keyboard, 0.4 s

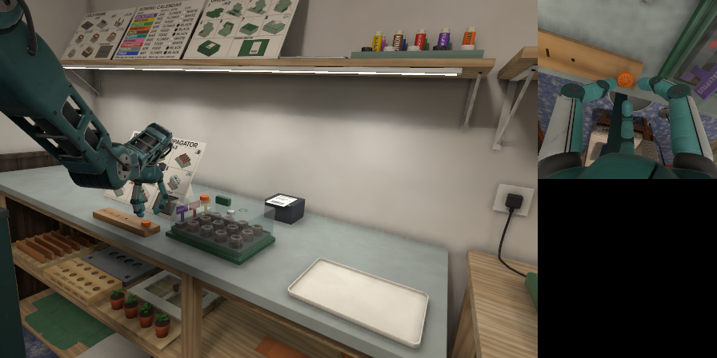R -352 343 891, 0 100 -1, 74 -1 -67, 38, tips 0 -27 152, 24 14 153, -23 14 153. Base. Camera 421, 2 24 97, 100 -7 0

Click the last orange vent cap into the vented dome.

> f12 w1
